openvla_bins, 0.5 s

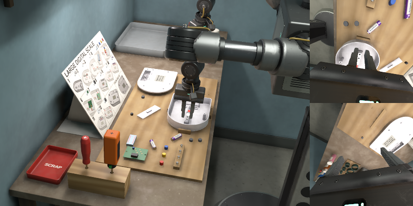R 195 -275 1838, -13 78 62, -79 29 -54, 110. L 126 45 1537, -6 84 53, -98 -15 14, 20. Base. Camera 936, 5 -84 -53

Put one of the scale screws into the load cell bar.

128 128 128 128 128 128 255 113 181 70 128 128 128 46 128 128 128
